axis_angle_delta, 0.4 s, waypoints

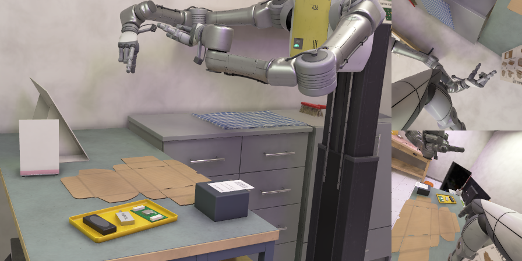R 707 -256 344, -2 12 -99, 43 90 10, 74, tips 9 -10 133, 17 112 134, 7 47 81, -11 43 71. L 643 -70 491, 79 -58 21, 54 82 20, 74, tips 9 10 133, 16 -112 134, 6 -47 81, -11 -43 71. Base. Camera 1139 1469 522, -37 -90 -22, -93 36 6

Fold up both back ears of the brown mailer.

right position: 0.0 -0.1 -0.1; gripper: 7.4; thumb: 0.0 0.0 0.0; middle: 0.0 0.0 0.0; ring: 0.1 0.0 0.0
left position: 3.5 3.3 -3.3; rotation: -0.41 0.89 0.18 59.9; gripper: 7.3; thumb: 0.0 0.0 0.0; index: 0.0 0.0 0.1; middle: 0.0 0.0 0.0; ring: 0.0 0.0 0.0
base: 0.0 0.0 0.0
